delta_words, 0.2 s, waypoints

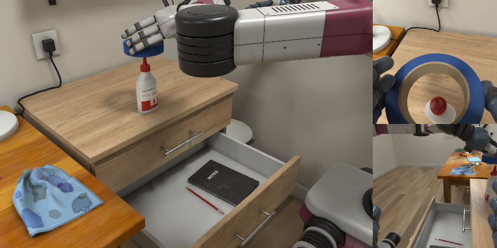R 270 270 1101, -48 9 -87, -88 -1 48, 126, tips 0 -75 145, 23 74 147, 0 74 147, -23 74 147. L -118 284 919, -77 54 34, 49 15 86, 100, tips 0 62 145, 23 -56 147, 0 -56 147, -23 -60 146. Camera 800, 0 52 86, 100 0 0

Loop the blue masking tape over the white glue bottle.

R right 0 L down 14 ccw 1 close 2t500497501i500500500m500499500r500506501
